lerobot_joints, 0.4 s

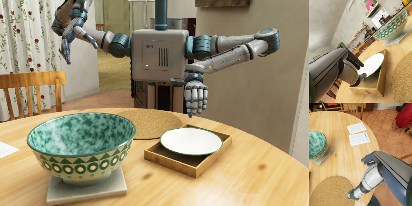R joints 151 71 61 120 68 106 -98, 470 -212 1005, 17 57 -80, 52 -74 -42, 93, tips 15 -10 122, 21 103 119, 4 105 123, -13 105 119, -28 101 98. L joints 126 71 39 143 -18 84 -100, 519 203 826, 57 8 -82, -81 -11 -58, 20, tips 15 -30 122, 21 -65 123, 4 -65 123, -12 -66 120, -28 -67 108. Torso joints 636. Camera 1407 278 1146, -93 -21 -31, -22 97 0
{"right_j1.pos": 150.9, "right_j2.pos": 70.7, "right_j3.pos": 61.5, "right_j4.pos": 119.8, "right_j5.pos": 67.8, "right_j6.pos": 106.5, "right_j7.pos": -98.1, "right_grip.pos": 100, "right_thumb_x.pos": 14.8, "right_thumb_y.pos": -9.7, "right_thumb_z.pos": 122.0, "right_index_x.pos": 21.3, "right_index_y.pos": 103.4, "right_index_z.pos": 119.1, "right_middle_x.pos": 3.9, "right_middle_y.pos": 105.1, "right_middle_z.pos": 122.9, "right_ring_x.pos": -12.6, "right_ring_y.pos": 105.4, "right_ring_z.pos": 119.5, "right_little_x.pos": -28.4, "right_little_y.pos": 101.5, "right_little_z.pos": 98.4, "left_j1.pos": 126.0, "left_j2.pos": 70.6, "left_j3.pos": 38.6, "left_j4.pos": 142.5, "left_j5.pos": -18.0, "left_j6.pos": 84.2, "left_j7.pos": -99.6, "left_grip.pos": 21, "left_thumb_x.pos": 15.0, "left_thumb_y.pos": -30.3, "left_thumb_z.pos": 122.0, "left_index_x.pos": 21.3, "left_index_y.pos": -64.5, "left_index_z.pos": 123.1, "left_middle_x.pos": 4.0, "left_middle_y.pos": -65.4, "left_middle_z.pos": 123.0, "left_ring_x.pos": -12.5, "left_ring_y.pos": -66.1, "left_ring_z.pos": 119.9, "left_little_x.pos": -27.6, "left_little_y.pos": -67.2, "left_little_z.pos": 108.0, "t1.pos": 635.8}

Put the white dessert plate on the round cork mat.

{"right_j1.pos": 150.9, "right_j2.pos": 70.7, "right_j3.pos": 61.5, "right_j4.pos": 119.8, "right_j5.pos": 67.8, "right_j6.pos": 106.4, "right_j7.pos": -98.1, "right_grip.pos": 100, "right_thumb_x.pos": 14.8, "right_thumb_y.pos": -9.7, "right_thumb_z.pos": 122.0, "right_index_x.pos": 21.3, "right_index_y.pos": 103.4, "right_index_z.pos": 119.1, "right_middle_x.pos": 3.9, "right_middle_y.pos": 105.1, "right_middle_z.pos": 122.9, "right_ring_x.pos": -12.6, "right_ring_y.pos": 105.3, "right_ring_z.pos": 119.5, "right_little_x.pos": -28.4, "right_little_y.pos": 101.5, "right_little_z.pos": 98.4, "left_j1.pos": 125.3, "left_j2.pos": 69.9, "left_j3.pos": 38.1, "left_j4.pos": 142.4, "left_j5.pos": -19.6, "left_j6.pos": 84.4, "left_j7.pos": -99.0, "left_grip.pos": 22, "left_thumb_x.pos": 15.2, "left_thumb_y.pos": -29.7, "left_thumb_z.pos": 122.5, "left_index_x.pos": 21.2, "left_index_y.pos": -64.3, "left_index_z.pos": 123.2, "left_middle_x.pos": 4.0, "left_middle_y.pos": -65.3, "left_middle_z.pos": 122.2, "left_ring_x.pos": -12.5, "left_ring_y.pos": -66.1, "left_ring_z.pos": 119.9, "left_little_x.pos": -27.7, "left_little_y.pos": -66.9, "left_little_z.pos": 107.9, "t1.pos": 635.8}
